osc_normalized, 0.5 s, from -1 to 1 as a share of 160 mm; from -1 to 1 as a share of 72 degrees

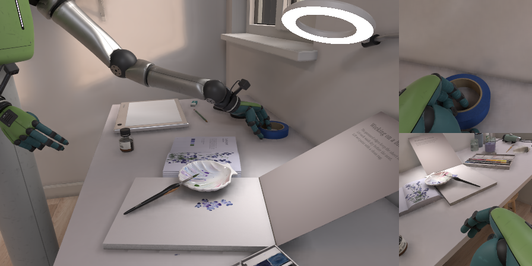R 244 -45 92, 41 53 -74, 79 -61 0, 58, tips 15 10 125, 24 83 126, 7 83 125, -10 40 66, -22 39 59. L 769 291 18, 51 -16 -84, -45 -89 -11, 23, tips 15 -21 124, 15 -73 125, 6 -43 74, -10 -40 66, -22 -39 60. Camera 788 -635 385, -24 90 -37, 97 24 -3

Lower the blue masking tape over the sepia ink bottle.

[0.000, 0.000, 0.000, 0.000, 0.000, 0.000, -0.20, 0.000, 0.000, 0.000, 0.000, 0.000, 0.000, 0.000, 0.000, 0.000, 0.000, 0.000, 0.000, 0.000, 0.000, 0.000, 0.002, 0.000, 0.021, 0.000, 0.000, 0.000, 0.65, 0.000, -0.031, -0.001, 0.004, 0.033, -0.001, 0.000, 0.000, 0.000, 0.000, 0.001, 0.006, 0.000, 0.000, 0.000]
